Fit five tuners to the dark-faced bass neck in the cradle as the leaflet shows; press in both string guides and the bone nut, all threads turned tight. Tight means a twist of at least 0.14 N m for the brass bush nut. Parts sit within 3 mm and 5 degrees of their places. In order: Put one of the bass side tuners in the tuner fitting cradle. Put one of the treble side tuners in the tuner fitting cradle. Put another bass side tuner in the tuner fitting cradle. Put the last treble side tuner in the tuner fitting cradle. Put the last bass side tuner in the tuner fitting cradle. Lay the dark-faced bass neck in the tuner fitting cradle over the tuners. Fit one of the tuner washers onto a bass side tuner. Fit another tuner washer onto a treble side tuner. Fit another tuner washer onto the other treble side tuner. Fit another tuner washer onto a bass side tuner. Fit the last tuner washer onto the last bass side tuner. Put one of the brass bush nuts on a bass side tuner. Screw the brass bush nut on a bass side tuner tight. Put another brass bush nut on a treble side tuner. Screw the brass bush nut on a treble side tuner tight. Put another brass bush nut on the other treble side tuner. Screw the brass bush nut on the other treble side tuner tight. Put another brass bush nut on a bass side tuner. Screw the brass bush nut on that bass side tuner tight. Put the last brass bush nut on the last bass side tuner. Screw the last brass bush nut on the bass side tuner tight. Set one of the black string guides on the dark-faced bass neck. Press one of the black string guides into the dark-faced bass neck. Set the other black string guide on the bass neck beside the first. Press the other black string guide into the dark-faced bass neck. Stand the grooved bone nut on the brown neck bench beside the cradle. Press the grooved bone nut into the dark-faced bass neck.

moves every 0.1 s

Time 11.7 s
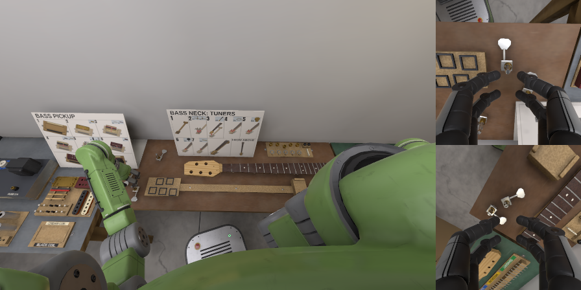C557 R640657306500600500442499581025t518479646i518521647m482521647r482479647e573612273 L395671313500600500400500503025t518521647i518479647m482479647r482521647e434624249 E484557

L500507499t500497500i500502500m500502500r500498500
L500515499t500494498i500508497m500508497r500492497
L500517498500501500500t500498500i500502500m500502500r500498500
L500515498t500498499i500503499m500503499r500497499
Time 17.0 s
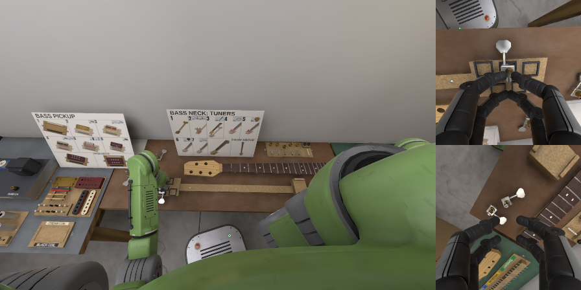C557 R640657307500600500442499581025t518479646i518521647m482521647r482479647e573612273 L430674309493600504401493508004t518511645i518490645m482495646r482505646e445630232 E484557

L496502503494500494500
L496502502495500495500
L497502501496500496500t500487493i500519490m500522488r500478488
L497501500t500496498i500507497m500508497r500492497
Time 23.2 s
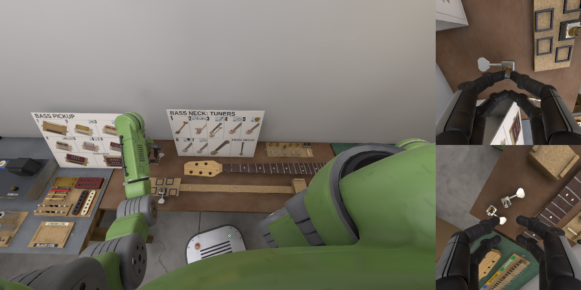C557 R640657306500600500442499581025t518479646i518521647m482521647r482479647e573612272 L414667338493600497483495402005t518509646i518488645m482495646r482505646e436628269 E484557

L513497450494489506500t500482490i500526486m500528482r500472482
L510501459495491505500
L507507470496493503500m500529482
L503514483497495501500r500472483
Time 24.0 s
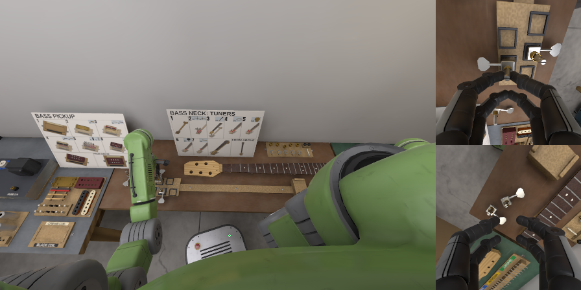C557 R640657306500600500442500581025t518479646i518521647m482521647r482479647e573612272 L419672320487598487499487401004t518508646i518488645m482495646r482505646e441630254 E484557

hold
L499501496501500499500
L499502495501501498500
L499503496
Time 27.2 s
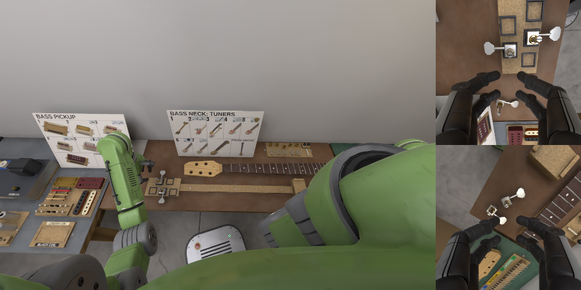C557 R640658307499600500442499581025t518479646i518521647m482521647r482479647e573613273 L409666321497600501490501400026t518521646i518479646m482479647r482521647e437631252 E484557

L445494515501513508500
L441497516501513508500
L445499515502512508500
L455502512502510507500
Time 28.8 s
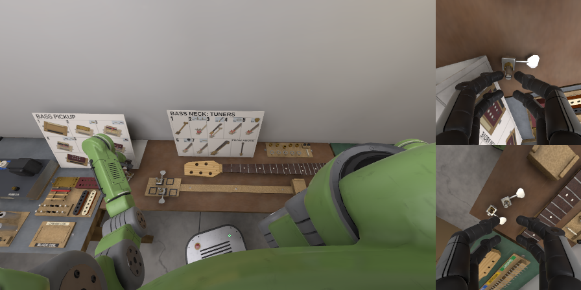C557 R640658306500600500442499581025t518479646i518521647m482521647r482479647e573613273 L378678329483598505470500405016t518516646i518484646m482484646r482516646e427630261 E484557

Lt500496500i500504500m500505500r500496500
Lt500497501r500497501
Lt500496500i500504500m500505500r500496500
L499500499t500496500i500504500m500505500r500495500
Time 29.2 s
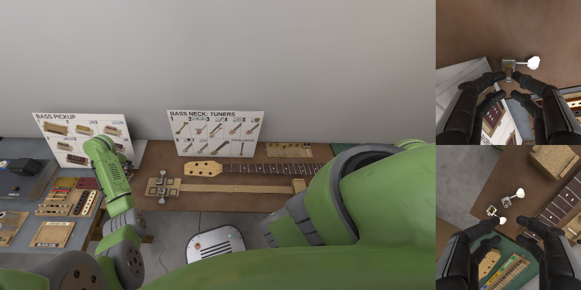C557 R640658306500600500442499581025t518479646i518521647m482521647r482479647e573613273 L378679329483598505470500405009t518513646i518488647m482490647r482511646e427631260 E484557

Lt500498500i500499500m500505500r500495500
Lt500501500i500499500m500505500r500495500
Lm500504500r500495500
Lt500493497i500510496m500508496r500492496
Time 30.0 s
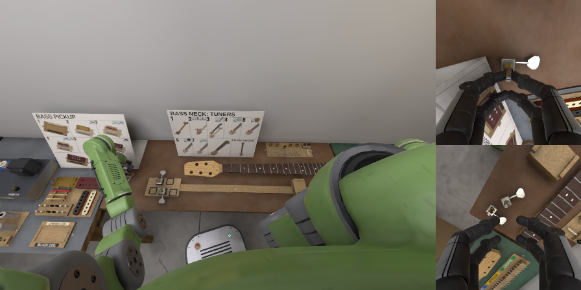C557 R640658306500600500442499581025t518479646i518521647m482521647r482479647e573613273 L378679329483598505470500405004t518510646i518490646m482495645r482505645e427631260 E484557

L500485499
L500472498
L505462496501498500500
L512461491502497500500
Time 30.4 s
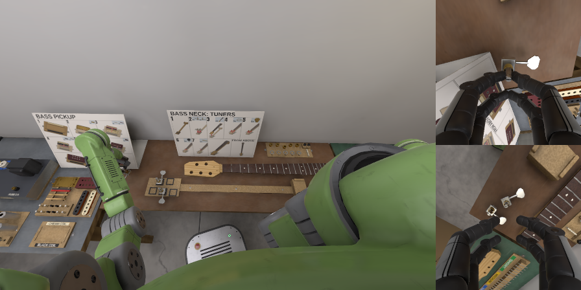C557 R640658306500600500442499581025t518479646i518521647m482521647r482479647e573613273 L380667328483598507471501404004t518510646i518490646m482495645r482505645e427629261 E484557

L529473480503493502500
L544489469505490503500
L553500463506488504500
L555504461506487504500
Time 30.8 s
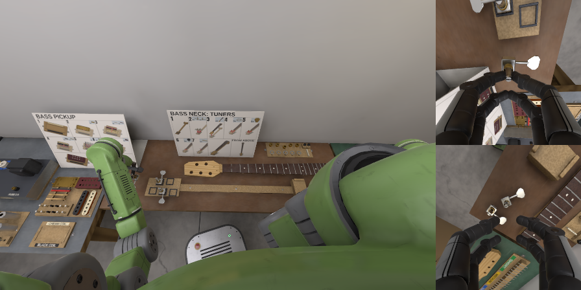C557 R640658306500600500442499581025t518479646i518521647m482521647r482479647e573613273 L398662316476596512485508401004t518510646i518490646m482495645r482505645e438634247 E484557

L552510464505488504500
L543516470504490504500
L526522481502493502500
L510523492501497500500
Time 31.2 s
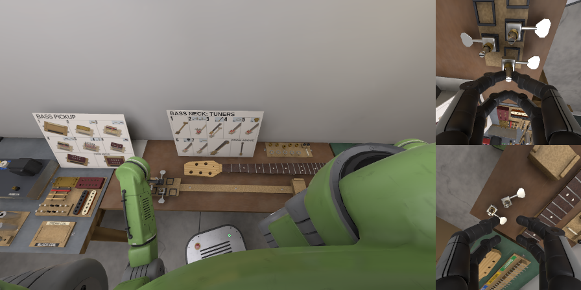C557 R640658307500600501442499581025t518479646i518521647m482521647r482479647e572613273 L412669306469594513497513401004t518510646i518490646m482495645r482505645e446638229 E484557

L502516498
L500506499
hold
hold
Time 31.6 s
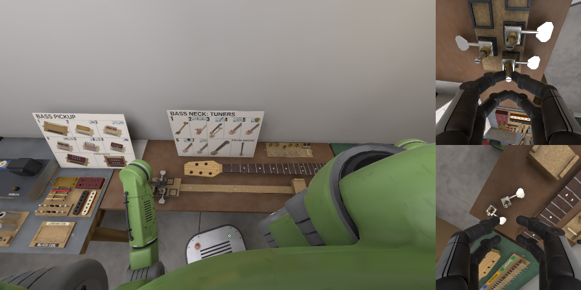C557 R640658306500600500442499581025t518479646i518521647m482521647r482479647e573613273 L413672306470594513497513401004t518510646i518490646m482495645r482505645e447638226 E484557

L499500498500501497500
L498502498500503496500
L498503498500502497500
L498503498
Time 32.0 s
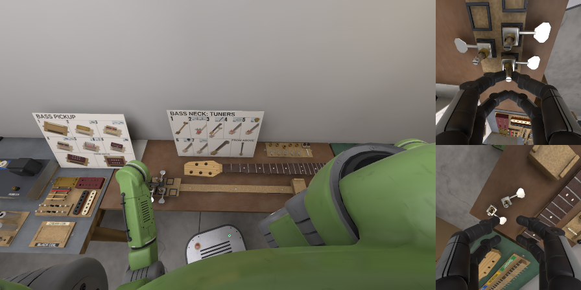C557 R640658307500600500442499581025t518479646i518521647m482521647r482479647e573613273 L413673306474595514495513401004t518510646i518490646m482495645r482505645e446638226 E484557

L499502499
L500502499
hold
L500500497
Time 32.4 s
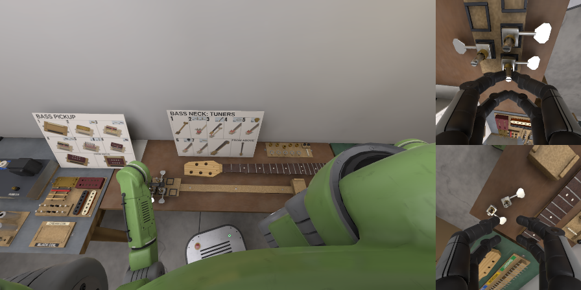C557 R640658307500600500442499581025t518479646i518521647m482521647r482479647e573613273 L413674306474595514495513401004t518510646i518490646m482495645r482505645e447639226 E484557

L501500497500500499500
L500501498498500498500
L498501500496500496500
L497502502495500495500
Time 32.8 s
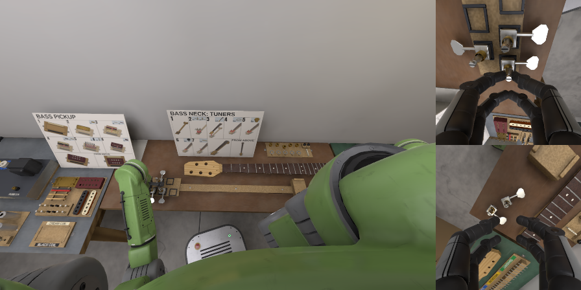C557 R640658307500600500442499581025t518479646i518521647m482521647r482479647e573613273 L413674306477597510496510401004t518510646i518490646m482495645r482505645e446638228 E484557

L497502502494500494500
L496502502493500494500
L496502502494500494500
L497502502496500496500t500485493i500521490m500520489r500480489
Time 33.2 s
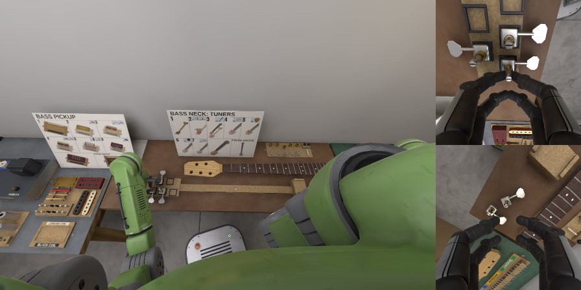C557 R640658306500600500442499581025t518479646i518521647m482521647r482479647e573613273 L412675306485599502496501400004t518510646i518490646m482495645r482505645e444637235 E484557

Lt500495498i500508497m500507497r500493497
L499501499t500501500i500499500m500499500r500501500
Lt500501500m500499500r500501500
Lt500502500i500499500m500499500r500501500
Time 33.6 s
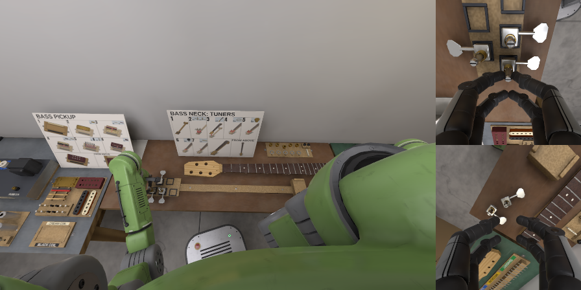C557 R640658307500600500442499581025t518479646i518521647m482521647r482479647e573613273 L412676307486599501496500400008t518512646i518487646m482493646r482508646e443637237 E484557

Lt500502500i500499500m500498500r500502500
Lt500506500i500495500m500493500r500507500
Lt500506500i500493500m500491500r500508500
Lt500503500i500495500m500492500r500507500
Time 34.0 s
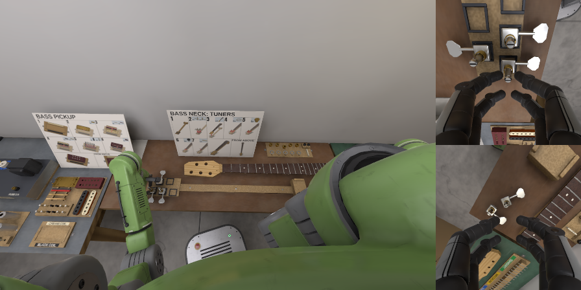C557 R640658306500600500442499581025t518479646i518521647m482521647r482479647e573613273 L412676307486599501496500400019t518517646i518482646m482487646r482514646e443637236 E484557

Li500499500r500505500
R500500498500503500500 L499496499
R502503495500511500500 L499485499
R505508490500522500500 L498476499500501499500t500505500i500496500m500495500r500505500
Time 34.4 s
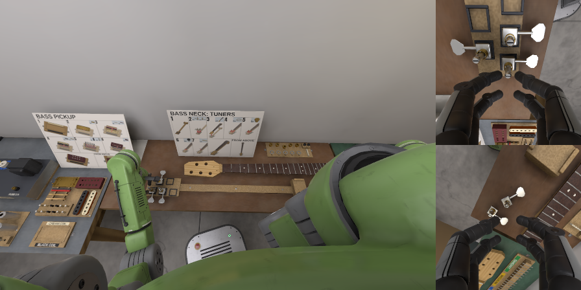C557 R640659306500600500448499585025t518479646i518521647m482521647r482479647e573614273 L412673307486599501496501400019t518517646i518482646m482483646r482517646e443636237 E484557

R507512486500532500500 L495475497500503499500t500510500i500490500m500489500r500510500
R509515484500539500500 L491478495500505499500t500515500i500485500m500484500r500515500
R510516483500544499500 L484482491500509499500t500515500i500484500m500484500r500516500
R510516482500545499500 L477487488499514498500
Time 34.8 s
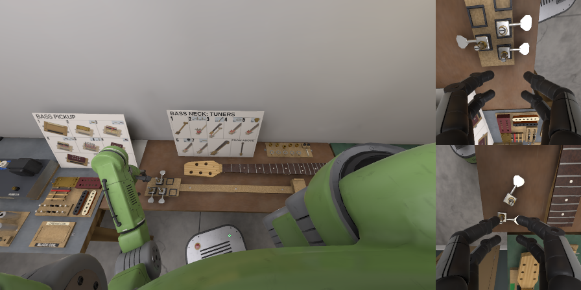C557 R645666299500600500508500600025t518479646i518521647m482521647r482479647e575619271 L407663304488599503485501401051t518534646i518467647m482467646r482533646e442633238 E484557

R509515483500542500500 L470491485499518497500
R508513485500537500500 L465493483499521497500
R506510489500528499500 L462494481498524497500
R504506493500519499500 L461495481498525497500
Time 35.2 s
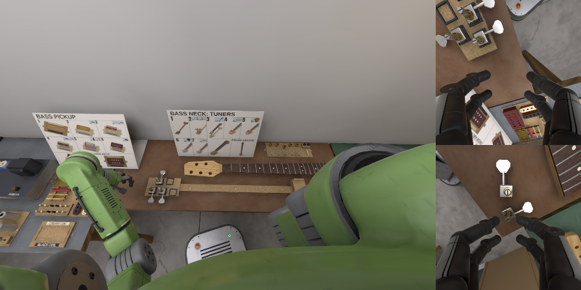C557 R648672294500600500554500584025t518479646i518521647m482521647r482479647e576623270 L392660298494600504455501411057t518536646i518463646m482464646r482537646e439628239 E484557

R502502496500510500500 L462496482498524497500
R500500497500503500500 L464495483498521498500
L469496485498519498500
R499499499 L473497487498517499500
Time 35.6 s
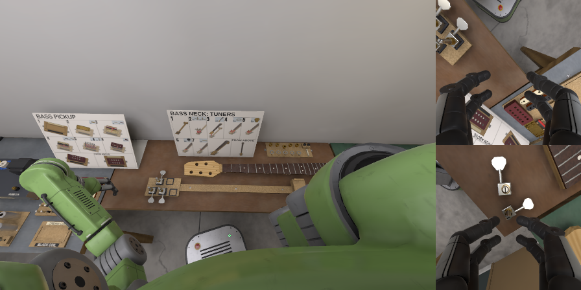C557 R649672293500600500558500581025t518479646i518521647m482521647r482479647e577623269 L380659292499600502432501426057t518537646i518463646m482464646r482537646e433623241 E484557

L479497489498513500500
L485497492498509500500
L492498495499505500500
hold
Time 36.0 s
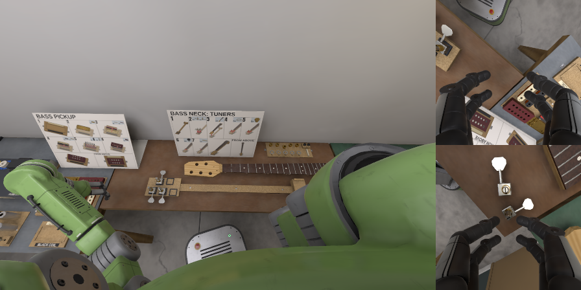C557 R649672293500600500558500581025t518479646i518521647m482521647r482479647e577623269 L373658288500600500422500437057t518537646i518463646m482464646r482537646e430620243 E484557

hold
R500507499i500499500m500499500r500501500
R501515499500501500500t500504500i500495500m500495500r500505500
R500517499
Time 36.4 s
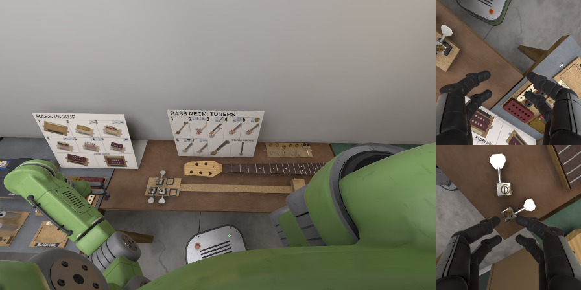C557 R649676293500600500559500581021t518481646i518519647m482519647r482481647e577624269 L373658288500600500422500437057t518537646i518463646m482464646r482537646e430620243 E484557

R500514499t500504500i500495500m500495500r500505500
R500509499t500504500i500495500m500495500r500505500e499504499 L499500499e503487498
Rt500504500i500495500m500495500r500505500
Rt500504500i500495500m500495500r500505500
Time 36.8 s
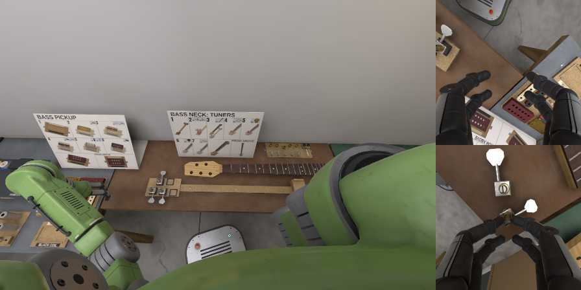C557 R649681293500600500559500581010t518486646i518513647m482513647r482487647e577626269 L373659288500600500422500437057t518537646i518463646m482464646r482537646e431618242 E484557

Rt500504500i500495500m500495500r500506500
Rt500499500i500494500m500495500r500506500
R499500499t500499500i500499500m500494500r500506500
Rt500502499i500497498m500499499r500502499
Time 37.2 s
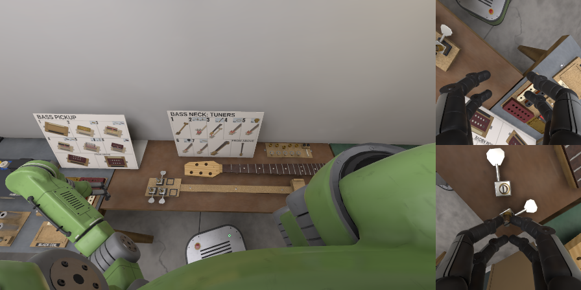C557 R649681293500600500559500581009t518486647i518511648m482507647r482493647e577627269 L373659288500600500422500437057t518537646i518463646m482464646r482537646e431618242 E484557

R499500499t500511496i500488494m500489494r500511494
Rt500518492i500477488m500480488r500520488
Rt500521489i500471483m500473483r500526483
Rt500520490m500474485r500525485
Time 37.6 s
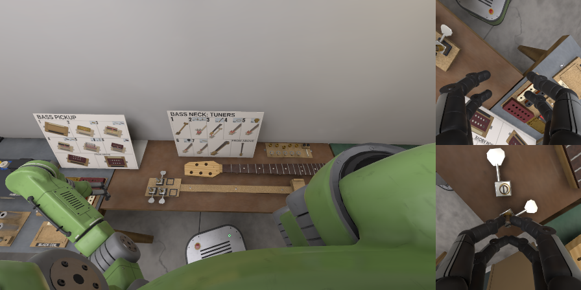C557 R649681293500600500559500581004t518489646i518510646m482506645r482495645e577627269 L373659288500600500422500437057t518537646i518463646m482464646r482537646e431618242 E484557

Rt500514494i500478489m500482491r500517491
R499497499t500508497i500486494m500490496r500510496
R499485499
R498472500500499500500
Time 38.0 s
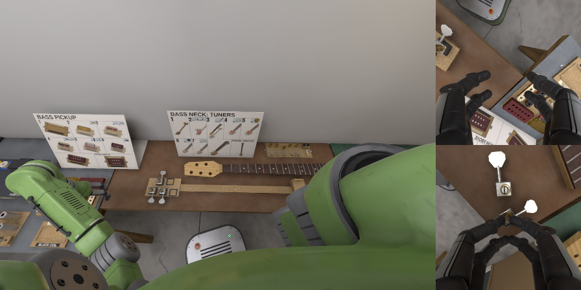C557 R649677293500600500559500581005t518488646i518510647m482506645r482495646e576626269 L373659288500600500422500437057t518537646i518463646m482464646r482537646e431618242 E484557

R491465505501493500500t500510496i500485493m500488494r500512494
R480465513501485501500t500512494i500482491m500485492r500515492
R466474524501473503500t500514493i500479489m500482490r500518490
R454484532501464504500t500516492i500476488m500480489r500520489
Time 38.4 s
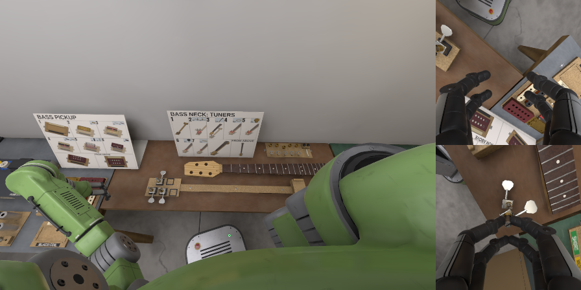C557 R641665299499600501540499592005t518489646i518510646m482506645r482495645e573623270 L373659288500600500422500437057t518537646i518463646m482464646r482537646e431618242 E484557

R447490536500459504500t500518491i500474486m500477487r500523487
R445490538500458505500t500519490i500471484m500475485r500525485
R446491538500458505500
R446491537499457505500
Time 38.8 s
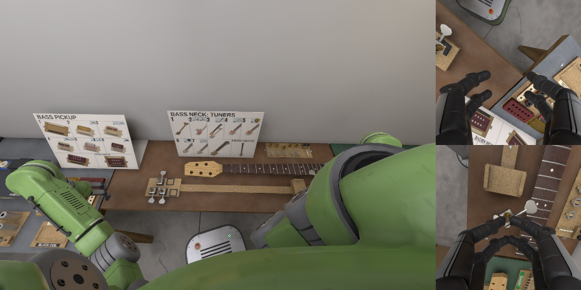C557 R619661315494600498481500598004t518489646i518509646m482505645r482495645e562619272 L373659288500600500422500437057t518537646i518463646m482464646r482537646e431618242 E484557

R446491537499458505500
R445491536498459505500
R443492533497461504500
R441493530497463504500
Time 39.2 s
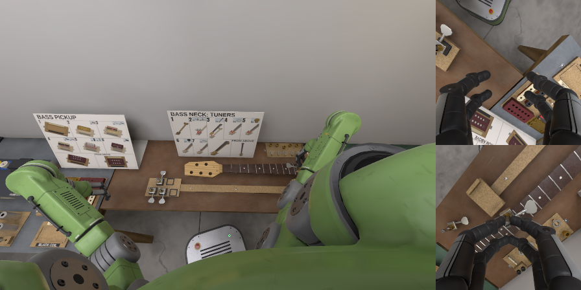C557 R593658331492599489425502566004t518489646i518509646m482505645r482495645e555612276 L373659288500600500422500437057t518537646i518463646m482464646r482537646e431618242 E484557

R439494526497466503500
R437494522497470502500
R436495516497474501500
R435496512497477500500
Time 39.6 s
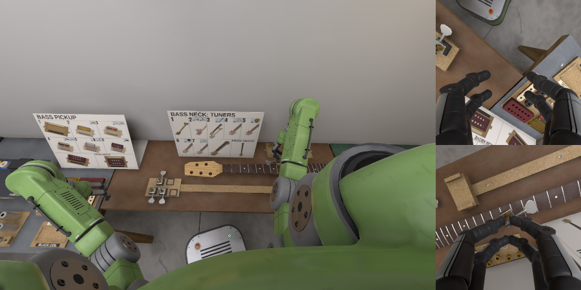C557 R570656339497598482406503533004t518489646i518509646m482505645r482495645e548608278 L373659288500600500422500437057t518537646i518463646m482464646r482537646e431618242 E484557

R433498507497480500500
R433499503497482500500
R433499500498479500500
R433500497500473499500
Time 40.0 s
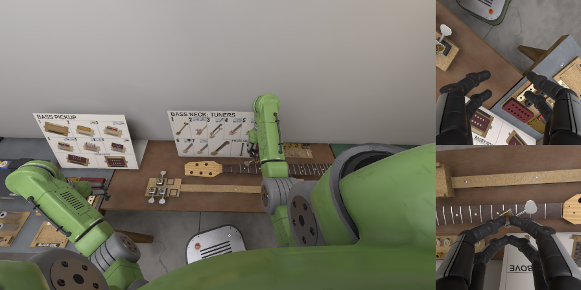C557 R539655341506597478400506498004t518489646i518509646m482505645r482495645e541606279 L374659288500600500422500437057t518537646i518463646m482464646r482537646e431618242 E484557

R434501494501464500500
R438502492502458501500
R446502490503454502500
R455503489503453503500
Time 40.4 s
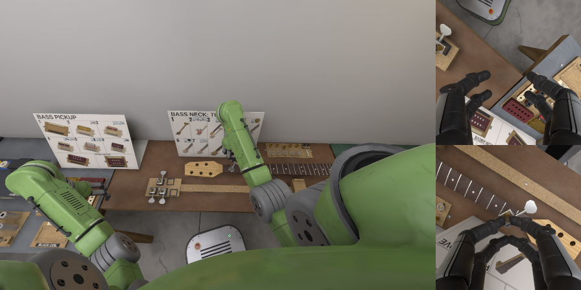C557 R515656338517598489420507441004t518489646i518509646m482505645r482495645e534607276 L374659288500600500422500437057t518537646i518463646m482464646r482537646e432618242 E484557

R461503488503453504500
R465503488503453505500
R467503488502453505500
R467503489501453506500
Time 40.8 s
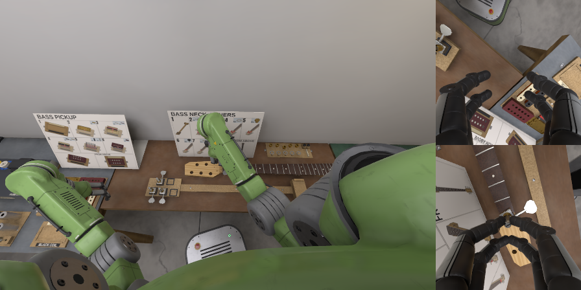C557 R499658334514599503476506403004t518489646i518509646m482505645r482495645e533610270 L374659288500600500422500437057t518537646i518463646m482464646r482537646e431618242 E484557

R467503490500453506500
R467503490500454506500
R467503489499453505500e496508499
R467503489498453505500e494507503
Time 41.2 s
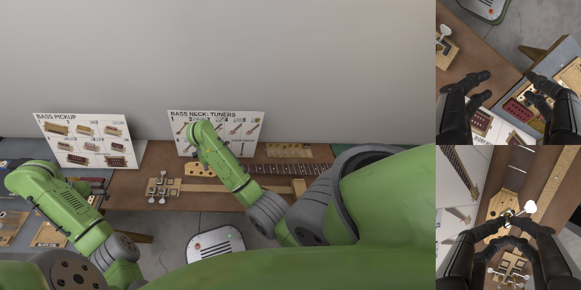C557 R484659330503600507544505410004t518489646i518509646m482505645r482495645e532611268 L374658288500600500422500437057t518537646i518463646m482464646r482537646e431617242 E484557

R467502490497453505500
R467502491496453505500
R467503491496454504500
R467503490495454503500
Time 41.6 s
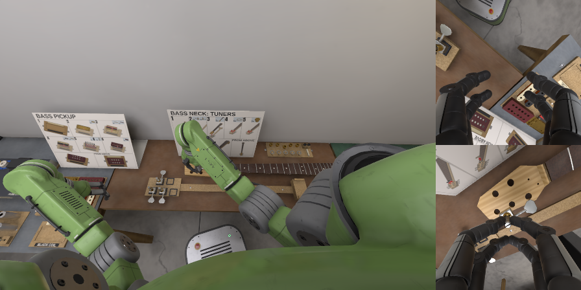C557 R471660327495600501587505451004t518489646i518509646m482505645r482495645e527610272 L374658288500600500422500437057t518537646i518463646m482464646r482537646e431617242 E484557

R467502490495453502500
R466502491495453501500
R466502491495454500500
R466502491495454500500
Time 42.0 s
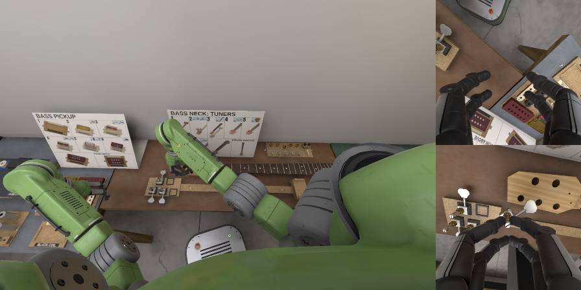C557 R455661322499599489597504525004t518489646i518509646m482505645r482495645e516605278 L374658288500600500422500437057t518537646i518463646m482464646r482537646e431617242 E484557

R466502490495453499500
R466504490496454498500
R469510491497458498500e464490511 Le499499501
R475517493498466499500
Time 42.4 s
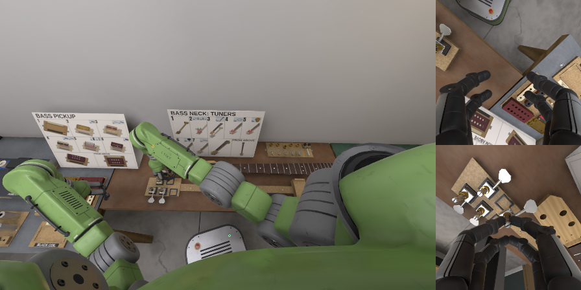C557 R441665318511598486562504578004t518489646i518509646m482505645r482495645e501598284 L374658288500600500422500437057t518537646i518463646m482464646r482537646e432616242 E484557

R486521495499480500500
R496521498500492500500
R503515500
hold
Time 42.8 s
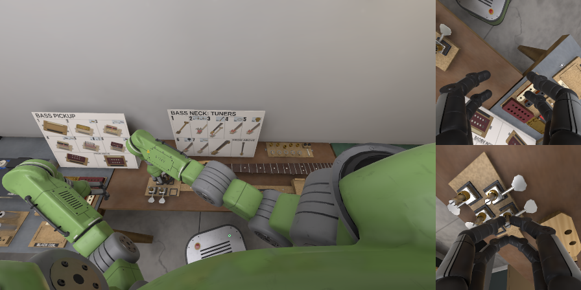C557 R439672317514598487552504586004t518489646i518509646m482505645r482495645e495600285 L374657288500600500422500437057t518537646i518463646m482464646r482537646e432616242 E484557

R502500499500501501500
R501499499
hold
R501499500501500499500
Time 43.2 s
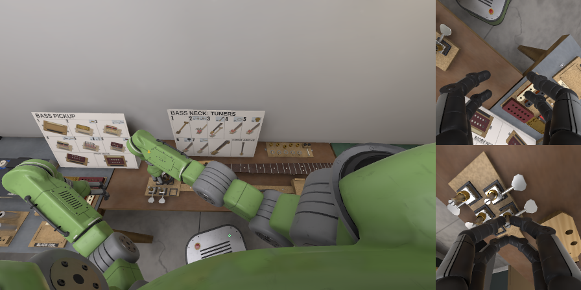C557 R438672317513598487552505585004t518489646i518509646m482505645r482495645e496600285 L374657288500600500422500437057t518537646i518463646m482464646r482537646e432616242 E484557

R501499500501500498500
R502500500501500498500
R502502500
R501502499
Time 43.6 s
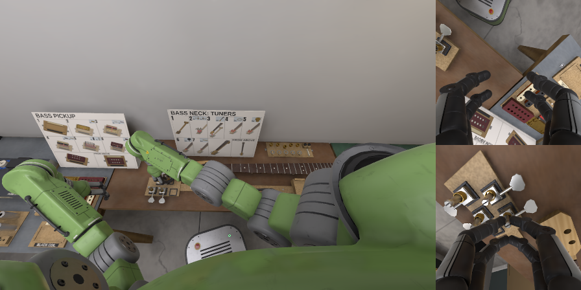C557 R439673318516598488552502585004t518489646i518509646m482505645r482495645e495600286 L374657288500600500422500437057t518537646i518463646m482464646r482537646e432616242 E484557

R501501499
R500500500
R500500501
R500500501501500501500
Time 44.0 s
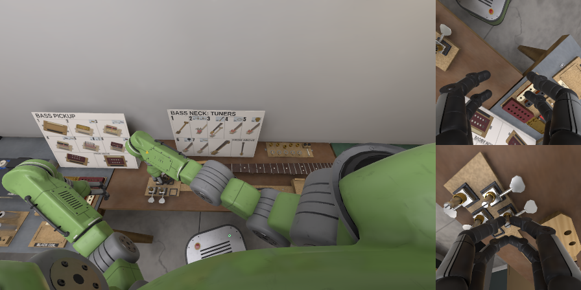C557 R438674318515598488552502585004t518489646i518509646m482505645r482495645e494600286 L374657288500600500422500437057t518537646i518463646m482464646r482537646e432616242 E484557

R501500500502500502500
R502501498504500504500
R503501497505500505500
R505502496506500506500
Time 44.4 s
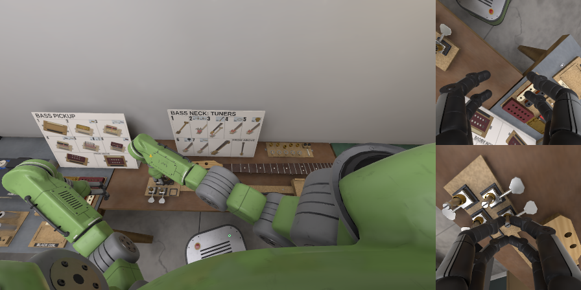C557 R438674318510599494552500585004t518489646i518509646m482505645r482495645e498603283 L374657288500600500422500437057t518537646i518463646m482464646r482537646e432616242 E484557

R505502496506500506500
R504502496506500505500
R503501497504500504500t500515493i500478489m500481489r500519489
R502501498502500502500t500505498i500492497m500493497r500507497
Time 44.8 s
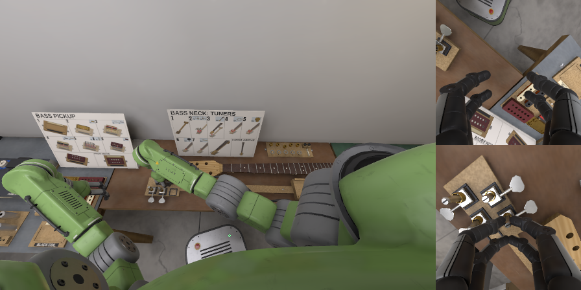C557 R439675317503600501552498585004t518489646i518509646m482506645r482495645e504607278 L374657288500600500422500437057t518537646i518463646m482464646r482537646e431616242 E484557

R502501499t500499500i500501500m500501500r500499500
Rt500499500i500501500m500501500r500499500
Rt500498500i500501500m500501500r500499500
Rt500498500i500502500m500502500r500498500
